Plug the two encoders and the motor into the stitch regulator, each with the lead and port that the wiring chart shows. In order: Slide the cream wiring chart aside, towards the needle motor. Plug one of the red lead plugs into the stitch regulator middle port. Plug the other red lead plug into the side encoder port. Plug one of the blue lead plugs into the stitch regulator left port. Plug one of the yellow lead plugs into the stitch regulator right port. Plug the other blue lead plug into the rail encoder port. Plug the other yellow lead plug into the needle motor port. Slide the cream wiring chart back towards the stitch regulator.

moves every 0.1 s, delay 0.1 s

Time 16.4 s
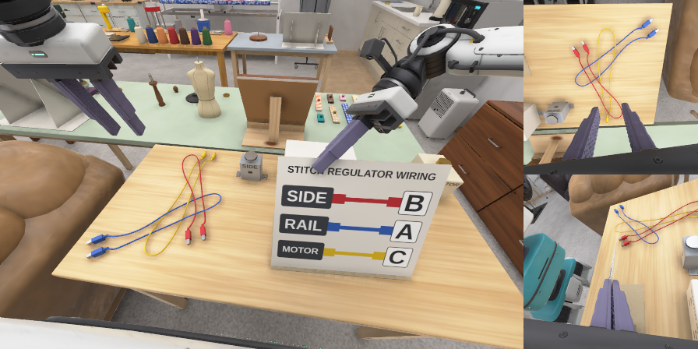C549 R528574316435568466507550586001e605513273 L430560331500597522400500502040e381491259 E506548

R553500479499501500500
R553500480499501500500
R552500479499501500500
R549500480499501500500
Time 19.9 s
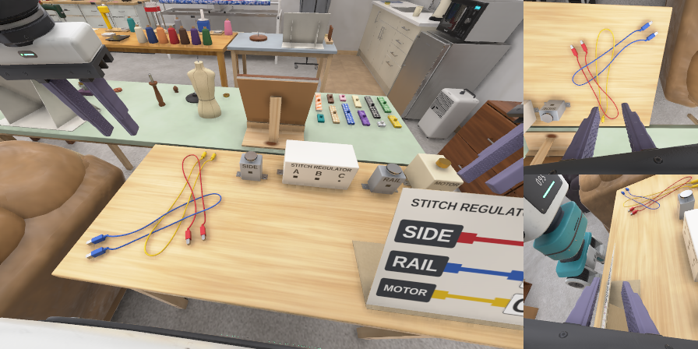C549 R587565299433567469511551586039e626521245 L426560331501597523400502496040e379493256 E506548

L478503494500490496500e488509485
L477504493499489495500e487512484
L478506492499489494500e487514483
L479509491499488493500e486517482
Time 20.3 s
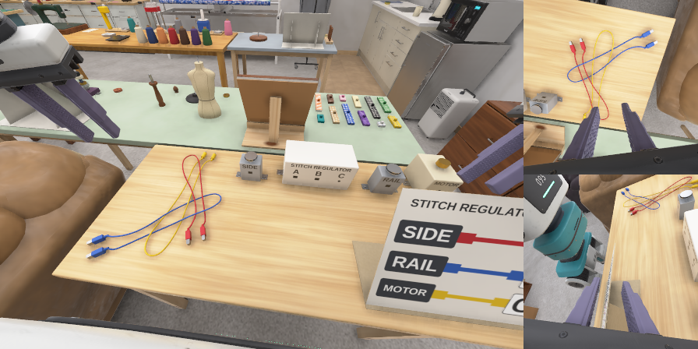C549 R587565299433567469511551586039e626521245 L417561328504597523402508482040e373497250 E506548

L481512490499488492500e486519483
L484515489498488492500e486522485
L489517489497489491500e486526487
R500500500 L495520489496490489500e487529490
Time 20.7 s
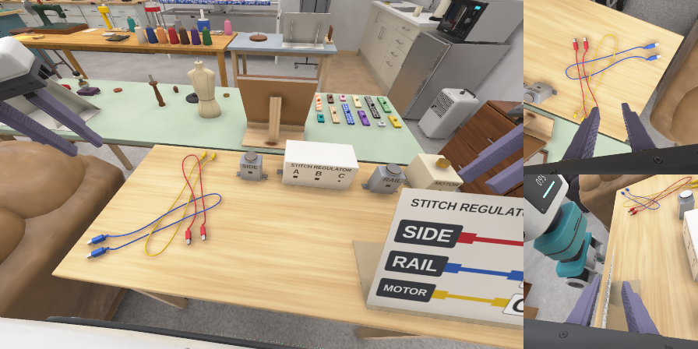C549 R587565299433567469511550586039e626521246 L409566324512597523409520464040e367506242 E506548

L501522490495492489500e488530493
L508523491495493489500e490532497
L515524492495495488500e492533501
L522524493494497488500e493535505
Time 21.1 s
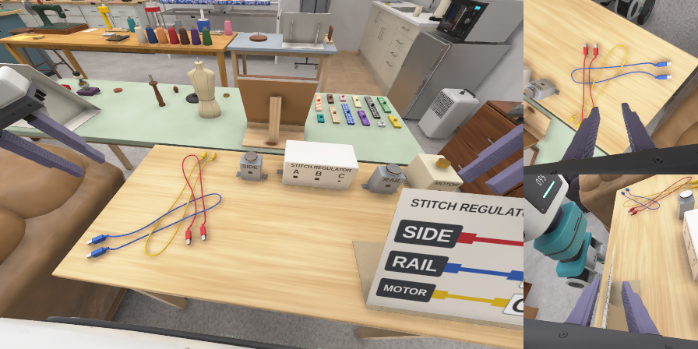C549 R587565299433567469511550586039e626521245 L409575320526595519419532451040e361520239 E506548

L528522494494499489500e496534513
L534520494493501491500e497533517
L538518494493502492500e501530521
Re499500500 L541516494493504493500e503526524
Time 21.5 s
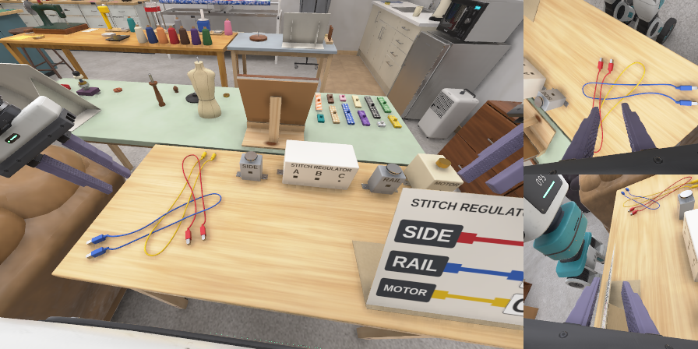C549 R587565299433567469511550586039e626521245 L421585317541591511426540446040e359534243 E506548

L542513493494506494500e505521528
L545510492495508496500e508516532
L542509490495508499500e510512532
L537506489495509501500e511505532
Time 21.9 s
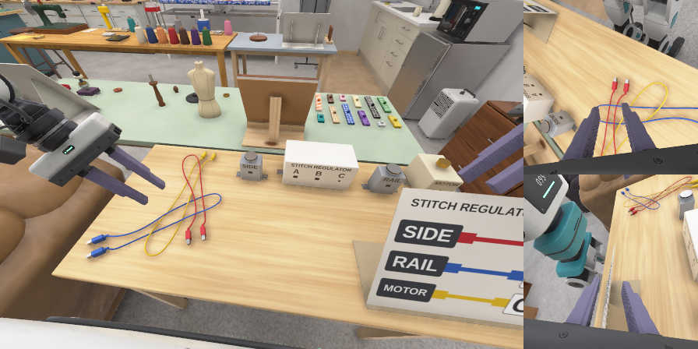C549 R587564299433567469511550586039e626520245 L441591313549587497424541450040e363545259 E506548

L533506488496509503500e513500532
L530506489497509504500e514496531
L525506489498508506500e514491529
Re499498501 L519505489498508508500e515488527
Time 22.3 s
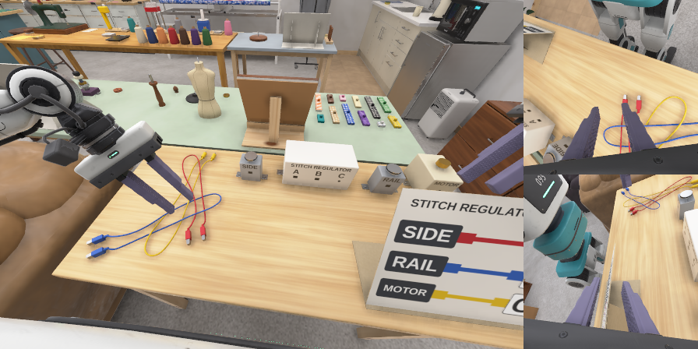C549 R587565299433567469511550586039e626521245 L454594309544589487417535457040e368545269 E506548

L514504490499507508500e515485525
Re500498500 L509504491500506509500e514483521
L505505493501505510500e514482518
L502504494501505510500e514481516
